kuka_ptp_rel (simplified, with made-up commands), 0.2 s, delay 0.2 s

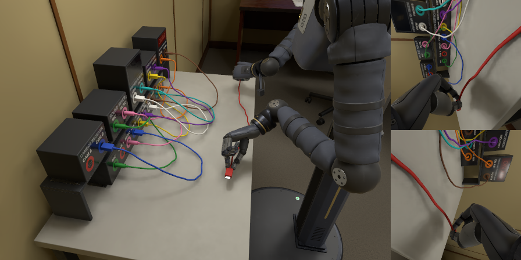R joints -21 52 -44 120 -42 -87 53, 281 -381 48, 4 -75 -65, 100 1 5, 0, tips 14 38 124, 16 56 125, 7 44 67, -10 42 60, -21 41 54. L joints -15 23 -58 114 -61 -97 37, 275 196 49, 11 75 -65, -99 9 -5, 0, tips 14 -38 125, 16 -55 126, 7 -44 67, -10 -42 60, -22 -41 54. Torso joints 800. Base. Camera 266 829 673, 15 -78 -61, -98 -18 0

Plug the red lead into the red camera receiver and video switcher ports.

R: PTP_REL {A1 0.90, A2 -0.81, A3 -0.01, A4 0.27, A5 0.25, A6 -0.47, A7 -1.35}
R: GRIP(0.2)
R: SET_thumb({thumb_x 0.0, thumb_y 1.1, thumb_z -0.4})
R: SET_little({little_x -0.4, little_y 0.0, little_z -1.0})
L: GRIP(0.1)
